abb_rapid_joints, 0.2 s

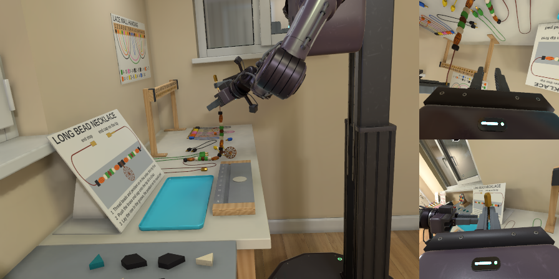R joints -53 57 8 128 2 22 -129, 403 -189 308, 74 67 -5, 65 -73 -22, 4. L joints 36 36 -93 121 32 -47 46, 419 -71 242, 72 -52 -46, 52 84 -14, 25. Torso joints 836. Base. Camera 305 1141 417, 11 -96 -24, -99 -9 -8
T_ROB_R: MoveAbsJ [-53.3,57.2,8.1,128.4,2.3,22.1,-128.6], vmax, fine, tool0;
T_ROB_R: g_MoveTo 3.7;
T_ROB_L: MoveAbsJ [35.8,36.1,-93.1,120.8,32.0,-46.9,45.7], vmax, fine, tool0;
T_ROB_L: g_MoveTo 25.0;
Set_torso [835.8];
Set_base [0.0,0.0,0.0];

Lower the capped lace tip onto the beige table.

T_ROB_R: MoveAbsJ [-53.0,56.9,11.6,128.4,-0.9,19.1,-116.6], vmax, fine, tool0;
T_ROB_R: g_MoveTo 0.0;
T_ROB_L: MoveAbsJ [33.4,38.0,-80.5,118.0,5.0,-53.2,65.8], vmax, fine, tool0;
Set_base [-0.2,0.2,0.0];
